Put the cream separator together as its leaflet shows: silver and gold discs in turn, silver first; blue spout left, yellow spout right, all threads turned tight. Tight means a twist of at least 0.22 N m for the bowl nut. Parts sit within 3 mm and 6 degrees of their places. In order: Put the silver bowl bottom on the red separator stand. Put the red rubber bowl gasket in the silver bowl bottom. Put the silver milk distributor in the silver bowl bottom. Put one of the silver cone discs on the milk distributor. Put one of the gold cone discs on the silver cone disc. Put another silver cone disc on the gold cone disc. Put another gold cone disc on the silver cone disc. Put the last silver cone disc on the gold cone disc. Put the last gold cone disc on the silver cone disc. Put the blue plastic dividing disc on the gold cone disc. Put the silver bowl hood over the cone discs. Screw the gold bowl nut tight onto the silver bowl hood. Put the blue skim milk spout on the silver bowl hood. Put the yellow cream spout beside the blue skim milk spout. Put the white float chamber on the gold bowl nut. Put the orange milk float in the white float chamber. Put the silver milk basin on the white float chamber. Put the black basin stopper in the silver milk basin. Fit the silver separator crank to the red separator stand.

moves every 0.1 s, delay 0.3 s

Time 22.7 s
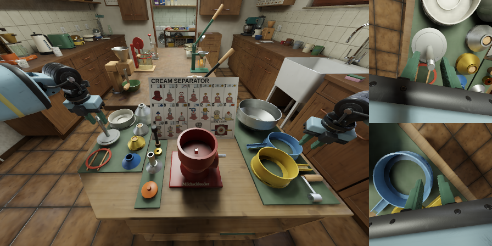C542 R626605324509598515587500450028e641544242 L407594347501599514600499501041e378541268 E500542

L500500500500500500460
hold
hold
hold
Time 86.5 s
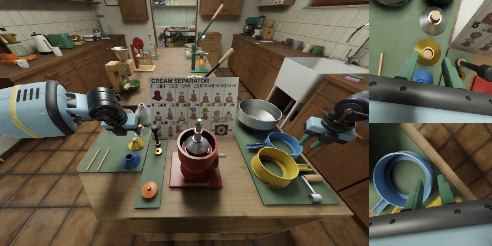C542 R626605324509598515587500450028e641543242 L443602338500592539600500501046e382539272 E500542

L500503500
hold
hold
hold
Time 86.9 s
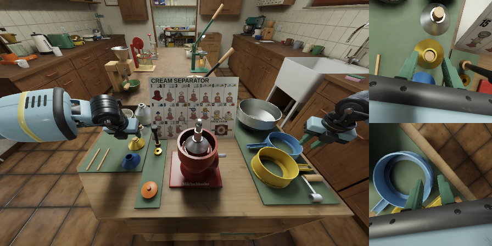C542 R626605324509598515587500450028e641543242 L443605338499592539600500501046e383539273 E500542

L500506500
L500513499500500499500
L500515499
L499512500
L500509500
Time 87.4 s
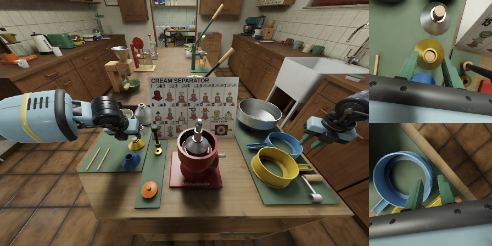C542 R626605324509598515587500450028e641543242 L443608338500592539600500501046e382541273 E500542

L500507500
hold
L500501500
L500500500500500500494
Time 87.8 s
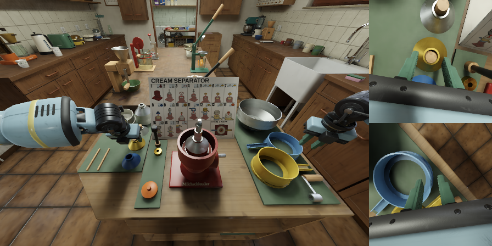C542 R626605324509598515587500450028e641543242 L443613338500592539600499501046e383543273 E500542

hold
hold
L501500500500500500494
hold
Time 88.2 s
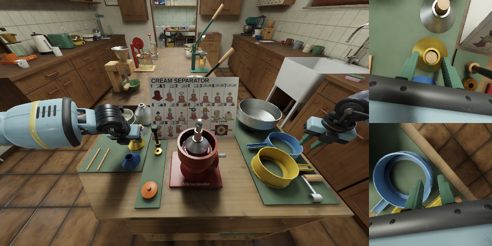C542 R626605324509598515587500450028e641543242 L443613338500592539600499501040e383543273 E500542

L500500500500500500494
hold
hold
hold
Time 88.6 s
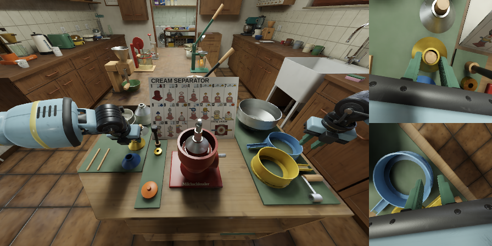C542 R626605324509598515587500450028e641543242 L443613338500592539600499501033e383543273 E500542

L500500500500500500494
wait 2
L500492500
L500482500
L502468499
L504457498e500478498
L509451497
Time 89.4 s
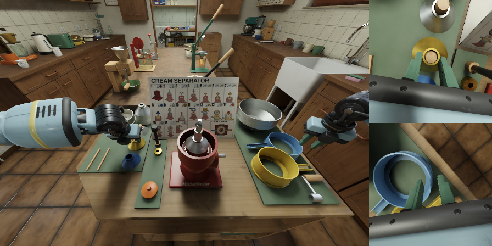C542 R626605324509598515587500450028e641543242 L443610338500592539600499501032e382542273 E500542

L515450494
L520452491
L525455489e516475506
L531458487500500501500e521473508
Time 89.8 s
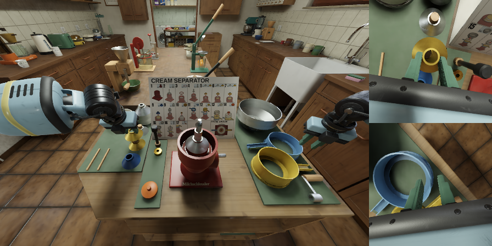C542 R626605324509598515587500450028e641543242 L446591337500592539600499501032e383532272 E500542

L535461486
L537465484
L538466484
L539467484
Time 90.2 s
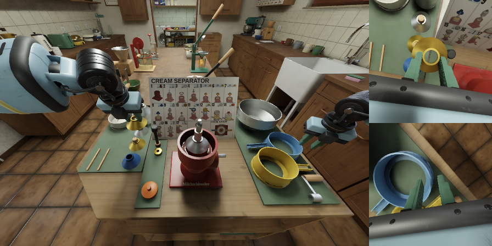C542 R626605324509598515587500450028e641543242 L458572331500592539600500501032e391521275 E500542

L539467483
L539467483e533475503
L539467483e535475501
L540467483e536477499
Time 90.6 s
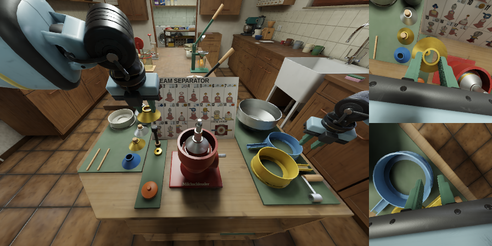C542 R626605324509598515587500450028e641543242 L475557324500592539600500501032e404512278 E500542

L540470483
L541476482
L541486482
L534508485
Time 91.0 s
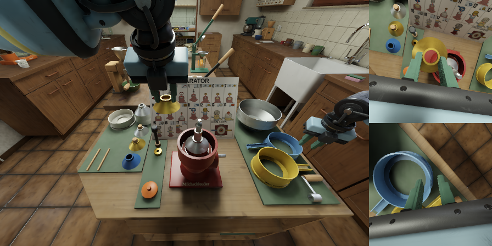C542 R626605324509598515587500450028e641543242 L492542317500592539600500501032e421502278 E500542

L524529490
L513536495500501500500
L505532498
L501529499
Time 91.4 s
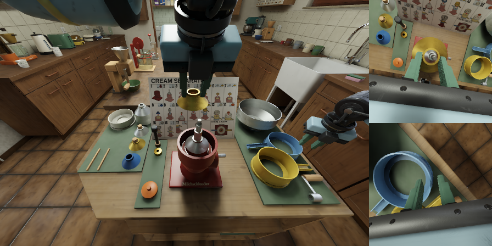C542 R626605324509598515587500450028e641543242 L508541309499592539600500501032e433500280 E500542

L500527499
L500524500
L499521500e501505503
L500515500
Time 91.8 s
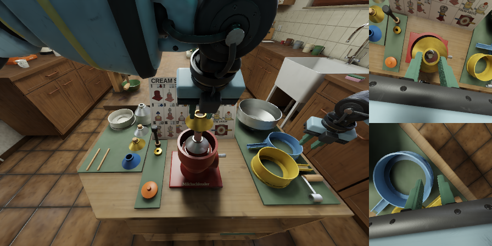C542 R626605324509598515587500450028e641543242 L511555308500592539600500500032e434506283 E500542

L500510500
hold
L500501500
hold
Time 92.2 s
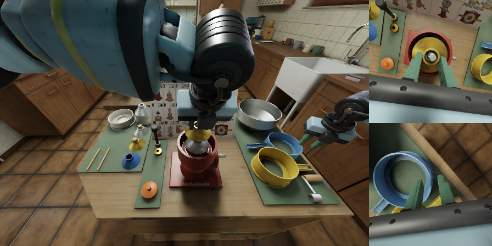C542 R626605324509598515587500450028e641543242 L511563308500592539600500500032e434508284 E500542

hold
L500502500
L500504500501500500500
L500505500
L500504499
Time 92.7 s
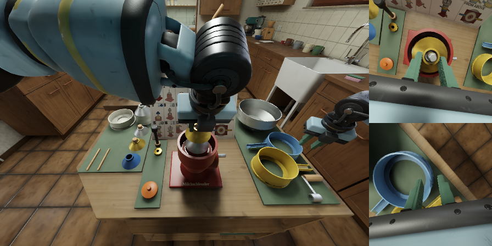C542 R626605324509598515587500450028e641543242 L511565308500592539600500500032e434508284 E500542

L500504500
L500504500
hold
hold
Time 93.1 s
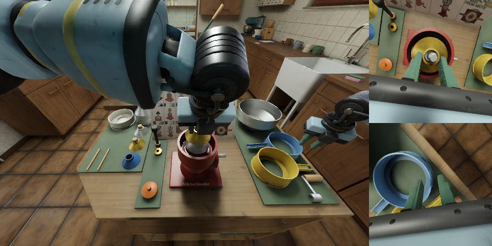C542 R626605324509598515587500450028e641543242 L511566308500592540600500500032e435509285 E500542

L500500500
hold
L500501500
L500507500
L500514500
L500515500
L500513500
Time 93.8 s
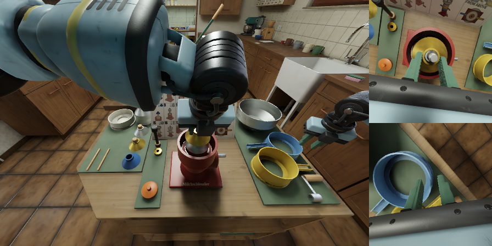C542 R626605324509598515587500450028e641543242 L511568308500592540600500500032e435510285 E500542

L500510500
L500506500
L500503500
hold
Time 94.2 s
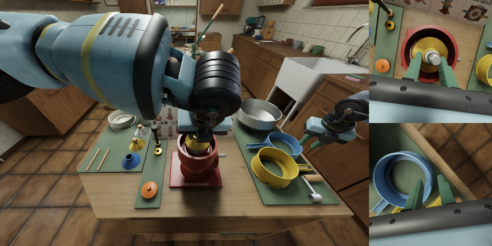C542 R626605324509598515587500450028e641543242 L511574308500592540600500500032e435512286 E500542

hold
L500501500500500501514
hold
hold
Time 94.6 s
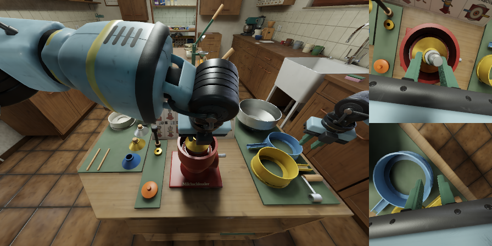C542 R626605324509598515587500450028e641543242 L511575308500592540600500500032e435513286 E500542

hold
L500497500
L500490500
L500479500
L500467500
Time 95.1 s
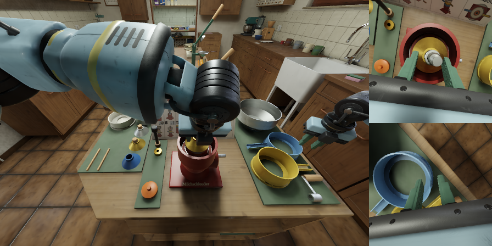C542 R626605324509598515587500450028e641543242 L511575308499592540600501500046e436512286 E500542

L500456500
L500450500499499500500
L498451502e499479487
L495456504500500500500
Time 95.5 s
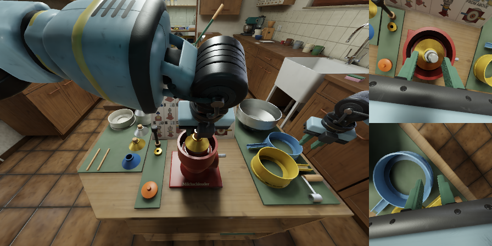C542 R626605324509598515587500450028e641543242 L511563308499592540600501500046e435507283 E500542

L488472509
L478496517
L469516524
L466527527
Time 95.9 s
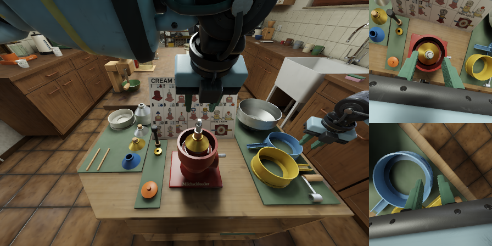C542 R626605324509598515587500450028e641543242 L509543309499592540600500501046e433500279 E500542

L465531527
L465531526500500500500
L466531526
L465531526
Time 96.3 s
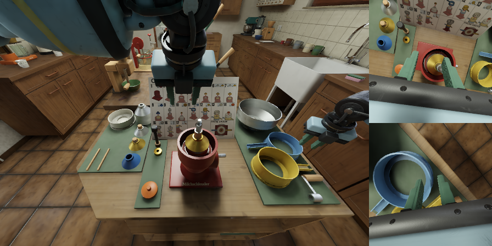C542 R626605324509598515587500450028e641543242 L496550320499592539600500501046e420507282 E500542

L465531526e474519499
L465531526e477518498
L465531527e479519498
L465531527500500499500
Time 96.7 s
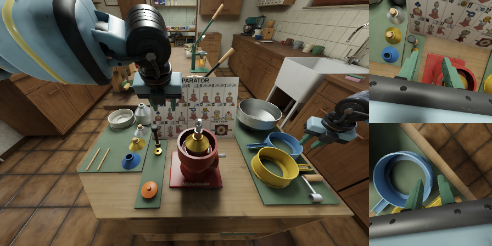C542 R626605324509598515587500450028e641543242 L480564331499592539600500501046e408517282 E500542

L466530526
L465531526
L466531527500500500500
L466531526
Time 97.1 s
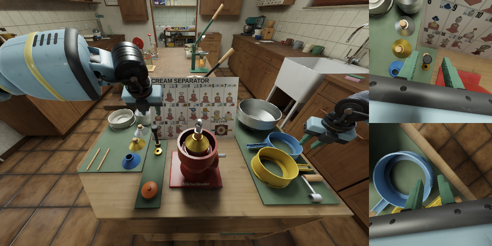C542 R626605324509598515587500450028e641543242 L465578343500592539600500501046e399526281 E500542

L468533524
L473536520
L481534514e499516502
L491526507e501510502
